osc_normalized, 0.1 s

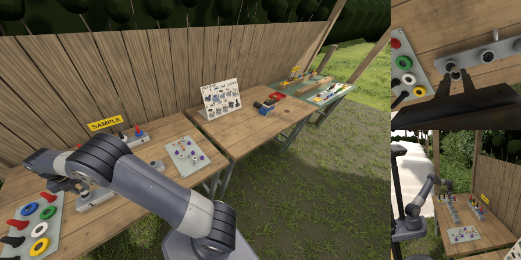R 507 396 983, 0 -1 -100, -1 -100 1, 28. Base. Camera 12 110 1578, 62 -41 -67, -55 -84 0

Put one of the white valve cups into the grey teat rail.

[0.003, 0.023, -0.005, 0.000, 0.000, 0.000, 0.65, 0.000, 0.000, 0.000]
